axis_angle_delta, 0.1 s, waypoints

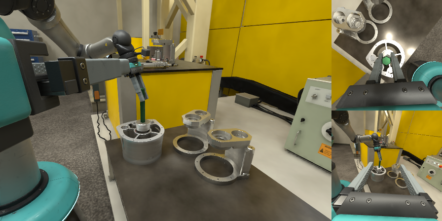R 421 -72 440, -19 98 -7, 98 20 9, 80. L 296 351 268, 39 -3 -92, -6 -100 1, 22. Camera 577 -238 471, -28 89 -37, 95 32 4

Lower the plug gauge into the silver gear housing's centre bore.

right position: 0.0 0.0 0.0
left position: -0.1 -0.1 -0.4; rotation: 0.33 -0.14 -0.93 0.4; gripper: 0.0
